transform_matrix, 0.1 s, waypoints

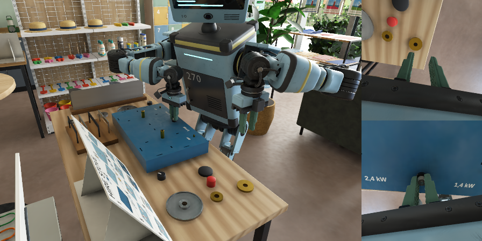R 278 -15 83, 0 0 -100, 3 -100 0, 12. L 341 401 214, -1 1 -100, -96 28 1, 30. Base. Camera 1009 751 614, -63 -62 -46, -70 71 0
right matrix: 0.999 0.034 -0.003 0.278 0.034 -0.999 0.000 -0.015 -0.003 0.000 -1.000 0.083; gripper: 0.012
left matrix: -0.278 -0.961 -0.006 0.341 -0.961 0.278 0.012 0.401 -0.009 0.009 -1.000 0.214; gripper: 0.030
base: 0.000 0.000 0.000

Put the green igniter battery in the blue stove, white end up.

right matrix: 1.000 0.025 -0.005 0.278 0.025 -1.000 -0.006 -0.015 -0.005 0.006 -1.000 0.083; gripper: 0.028
left matrix: -0.285 -0.958 -0.004 0.341 -0.958 0.285 0.006 0.401 -0.005 0.005 -1.000 0.214
